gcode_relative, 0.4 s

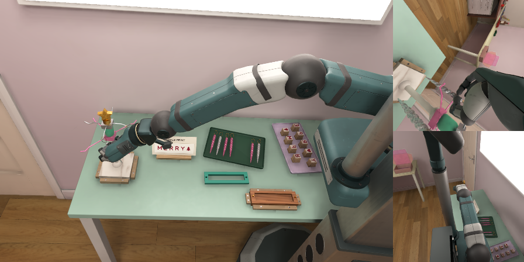R 53 824 195, 57 64 -52, -81 54 -22, 1, tips 18 35 106, 18 57 108, 6 44 68. Base. Camera -490 537 872, 69 2 -72, 9 -99 6

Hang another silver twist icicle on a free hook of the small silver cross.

G91 G1 X0.0 Y0.0 Z0.0 A0.0 B0.0 C0.0 S7.2
M100 (thumb) -0.6 -4.5 0.9
M100 (index) -1.0 7.2 1.1
